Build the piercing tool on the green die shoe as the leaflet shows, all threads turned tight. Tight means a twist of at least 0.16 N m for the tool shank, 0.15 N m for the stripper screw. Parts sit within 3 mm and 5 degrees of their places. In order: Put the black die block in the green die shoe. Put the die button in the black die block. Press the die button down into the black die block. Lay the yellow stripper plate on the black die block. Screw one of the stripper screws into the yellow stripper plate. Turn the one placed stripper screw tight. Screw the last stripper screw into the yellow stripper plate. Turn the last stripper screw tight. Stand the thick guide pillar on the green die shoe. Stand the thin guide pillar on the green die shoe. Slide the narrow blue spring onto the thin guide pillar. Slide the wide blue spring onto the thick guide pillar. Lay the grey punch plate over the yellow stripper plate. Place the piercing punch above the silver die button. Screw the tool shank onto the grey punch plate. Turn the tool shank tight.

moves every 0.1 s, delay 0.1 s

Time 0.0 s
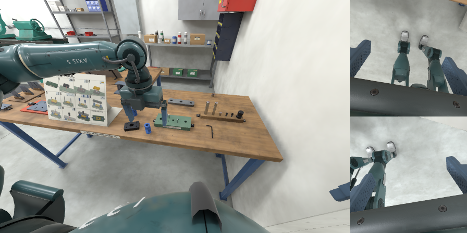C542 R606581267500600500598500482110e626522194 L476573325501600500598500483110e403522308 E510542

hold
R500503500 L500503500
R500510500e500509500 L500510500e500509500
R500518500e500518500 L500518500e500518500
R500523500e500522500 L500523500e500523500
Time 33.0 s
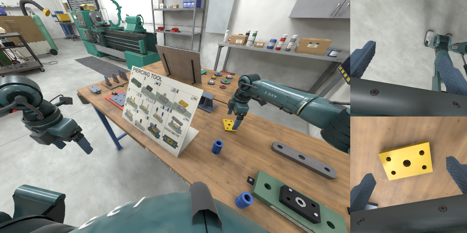C542 R574609362501600500485500401110e597547290 L415589308500600500598500482097e367543251 E510542

hold
R499505501
R499511502
R499516502
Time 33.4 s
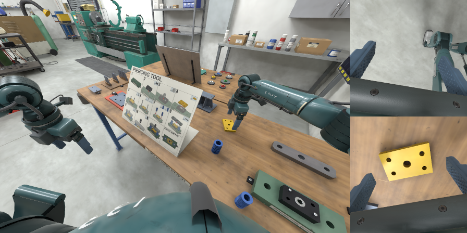C542 R574609362500600500485500401110e596548290 L415589308500600500598500482097e367543251 E510542

R499518503
R499517502
R500514500500500500465
R500508500
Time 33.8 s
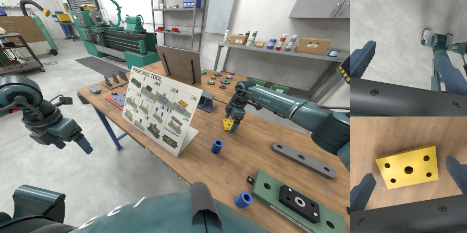C542 R574617363500600500485500401110e594551291 L415589308500600500598500482097e367543251 E510542

hold
R500501500
hold
hold
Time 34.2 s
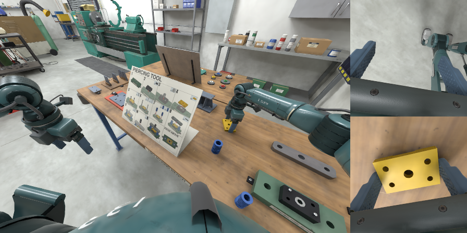C542 R574619363500600500485500401086e594552291 L415589308500600500598500482097e367543251 E510542

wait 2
E492500
E469500
E440499
E420499
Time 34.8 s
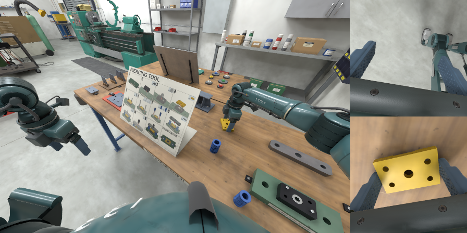C542 R569619366500600500489500401086e591552295 L412589305500600500599500486097e366543246 E508542

E420499
E443499
hold
hold
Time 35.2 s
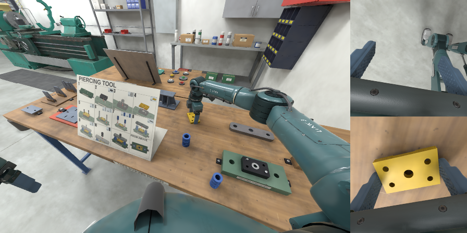C542 R522619381500600500521500402086e566552320 L393589273500600500598500518097e368543203 E490541

hold
hold
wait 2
R500496500
R499490499
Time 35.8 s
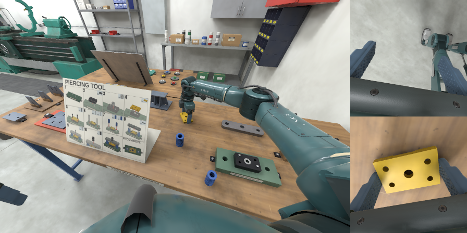C541 R516619381500600500525500403086e562552323 L391589269500600500598500522097e369543197 E487541

R498480495500497500500
R497472488500493500500
R495472478500486500500
R493478468500479500500
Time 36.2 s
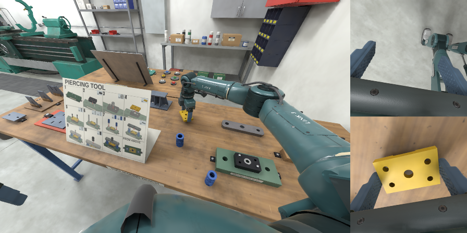C541 R515612379501600500529500404086e565549323 L391589269500600500598500522097e369543197 E487541

R492482463500475500500
R491483461499475500500
R491484460499475501500
R491486460500475500500
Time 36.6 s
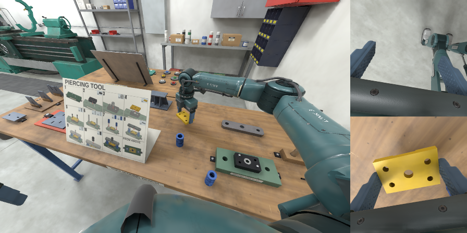C541 R512604364501600500560500420086e574545322 L391589269500600500598500522097e369543197 E487541

R491489461500475500500
R491491462499475500500
R491493462499475500500
R491495461500475500500
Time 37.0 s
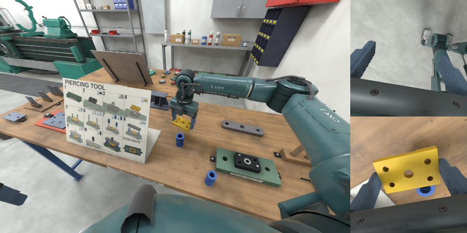C541 R508599346500600500585500448086e579543320 L391589269500600500598500522097e369543197 E487541

R491497461500475500500
R491497463500476500500
R493498469499480500500
R495498477499486500500
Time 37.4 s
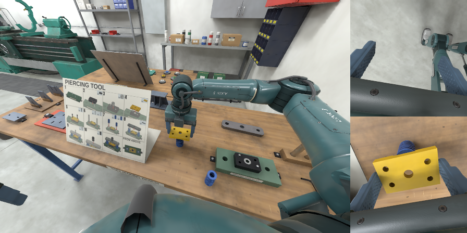C541 R504598330500600501599500483086e579543320 L391589269500600500598500522097e369543197 E487541

R497499488500493500500
R499499496
hold
hold
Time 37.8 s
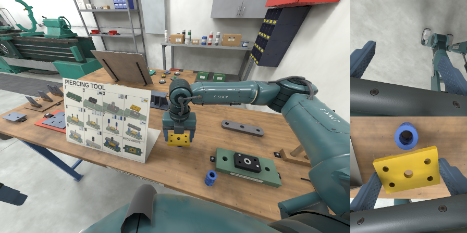C541 R503598323500600500600500496086e578543320 L391589269500600500598500522097e369543197 E487541

B499498499
B497494495
B495488489
B492482484
B489476480
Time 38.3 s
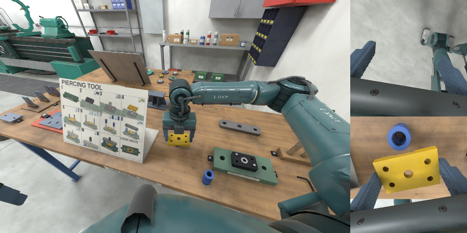C541 R503598324500600500600500496086e579543320 L391589269500600500598500522097e369543197 E487541

B486471476
B484468473
B484467471
B484466470
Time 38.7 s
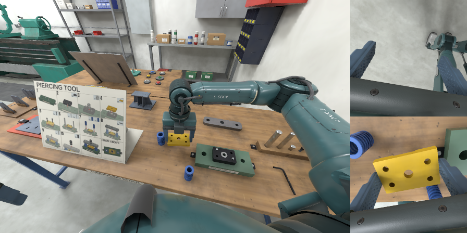C541 R503598324500600500600500496086e578543320 L391589269500600500598500522097e369543197 E487541

B484466470
B484468472
B485471474
B488474478
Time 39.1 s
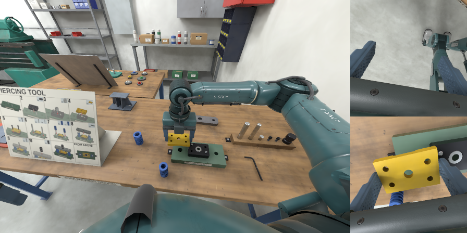C542 R503598324500600500600500496086e578543320 L391589269500600500598500522097e368543197 E487541

B490479482
B493485487
B496491492
hold
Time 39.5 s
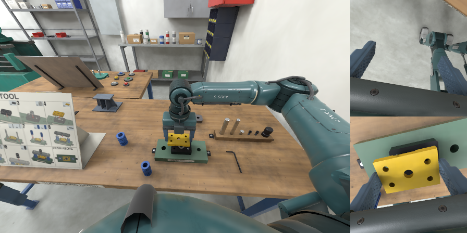C542 R503598324500600500600500496086e578543320 L391588269500600500598500522097e368543197 E487541

hold
hold
hold
hold
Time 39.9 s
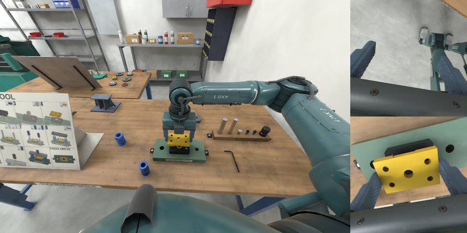C541 R503598324500600500600500496086e579543320 L391589269500600500598500522097e369543197 E487541

hold
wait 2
R500501500
R501504499
R501505499
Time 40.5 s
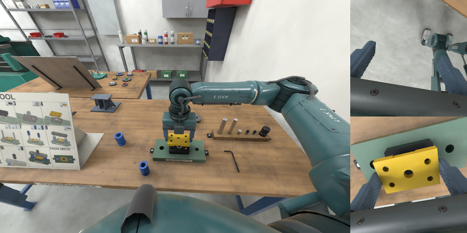C541 R503598324500600500600500496086e578543320 L391589269500600500598500522097e369543197 E487541

R501504500
R501504500
R501504499500501500500
R501504499
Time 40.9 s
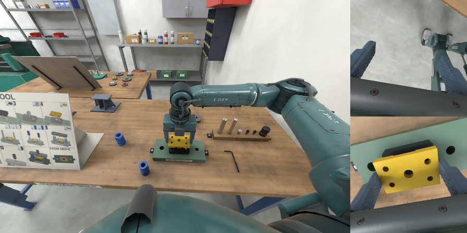C541 R504601323500600500600500496086e579545320 L391589269500600500598500522097e369543197 E487541

R501504500
R500504500
R500504500
R500504499
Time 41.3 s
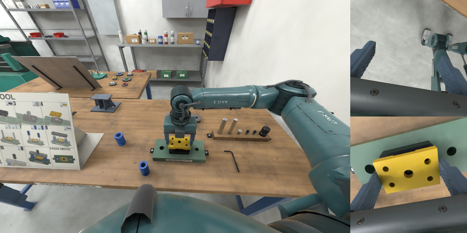C541 R504603323500600500600500495086e579546320 L391589269500600500598500522097e369543197 E487541

R501504500
R500504500
R500504500
R500505500
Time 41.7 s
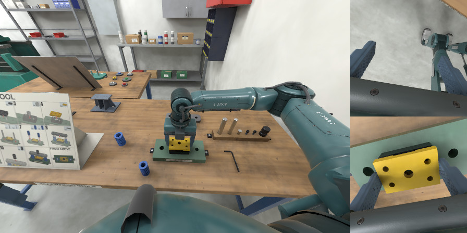C541 R504605323500600500600500495086e579547320 L391589269500600500598500522097e369543197 E487541

R500505500500500500511
hold
hold
hold
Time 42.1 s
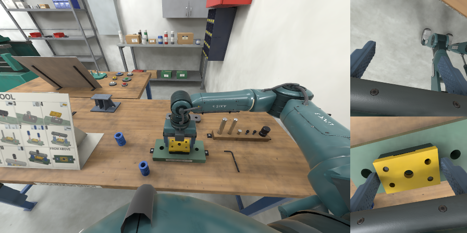C541 R504607323500600500600500495097e579548320 L391589269500600500598500522097e369543197 E487541

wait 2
R500495500
R501488500
R506480502
R514476503500500500460
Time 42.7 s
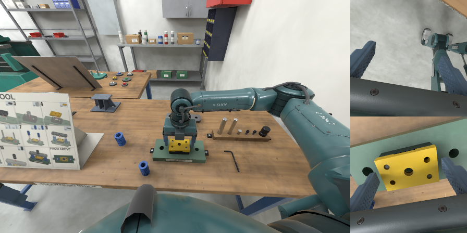C541 R504604323500600500600500495097e579547320 L391589269500600500598500522097e369543197 E487541

R528478507500500500460
R540484510500500500460
R546487511500500500460
R547488512500501500460
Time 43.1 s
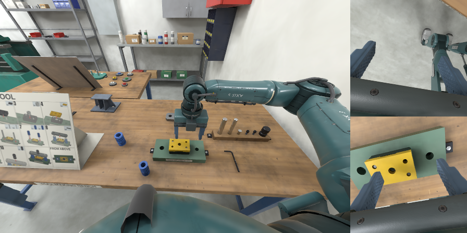C541 R515595326500600501600500495078e590542316 L391589269500600500598500522097e369543197 E487541

R548488512500501500460
R548488512500500500463
R548488512
R548488513e526493472
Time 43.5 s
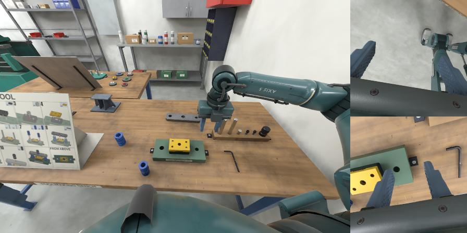C541 R536590331500600501600501494042e607541304 L391589269500600500598500522097e369543197 E487541

R548489513500501499500
R549491512
R549494512
R549497513
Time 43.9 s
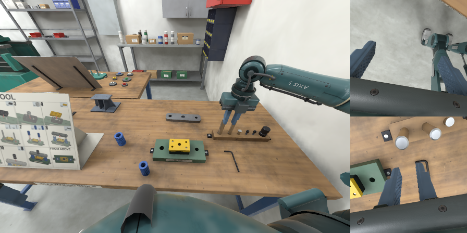C541 R557585337500600501600500494023e618539292 L391589269500600500598500522097e369543197 E487541

R549501513
R547506512500501500500
R539517510
R529527508
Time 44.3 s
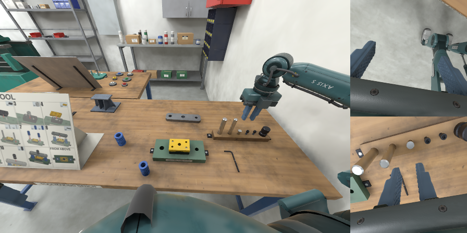C541 R578586342500600500600500493023e623540282 L391589269500600500598500522097e369543197 E487541

R517530505
R509527502
R503516500
R501505500
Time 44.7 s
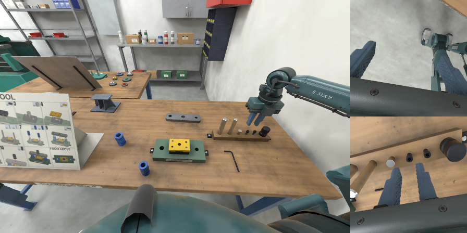C541 R587598344500600500600500493023e625542279 L391589269500600500598500522097e369543197 E487541

hold
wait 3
R499500501
hold
hold
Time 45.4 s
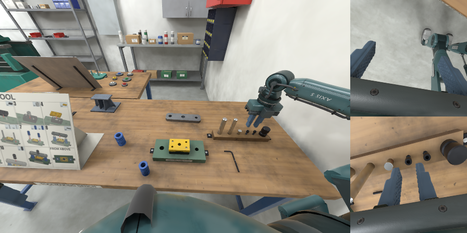C541 R587599345500600500600500493023e625542279 L391589269500600500598500522097e369543197 E487541

hold
R500505500
R500511500
R500516500
